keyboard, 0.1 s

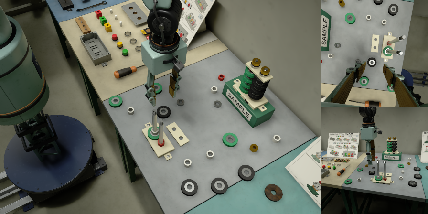R 10 835 670, -1 100 -1, -87 -1 -49, 70. Camera 970, 0 81 59, 100 0 0

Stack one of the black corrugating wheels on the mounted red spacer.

> d1 f18 w4
